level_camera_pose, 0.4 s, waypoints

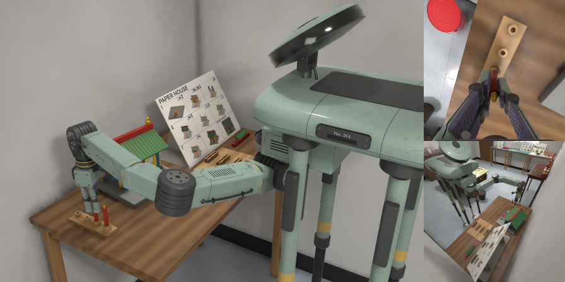R -376 805 1144, 1 100 0, 18 0 98, 11. Base. Camera 893, -1 45 89, 100 1 0
R406701536501600500518500598011 B500500500

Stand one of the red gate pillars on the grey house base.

R409688540501600500518500598009
